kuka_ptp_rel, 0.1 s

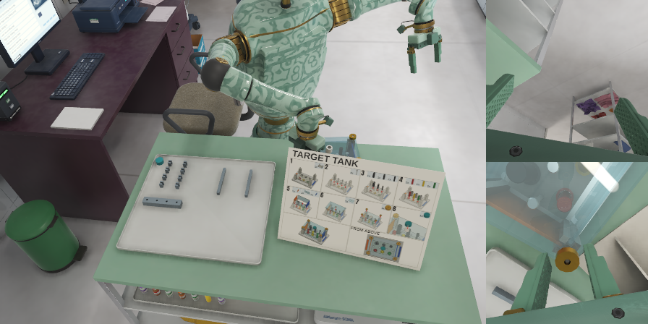R joints 125 34 -129 103 128 -76 154, 491 -196 113, 1 -2 -100, 97 26 0, 36. L joints 132 85 -107 127 119 -102 74, 428 378 231, 38 0 -92, 0 100 0, 110. Torso joints 306. Base. Camera 1189 -738 1056, -62 28 -73, 49 87 -8

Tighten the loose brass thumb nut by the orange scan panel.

; hold
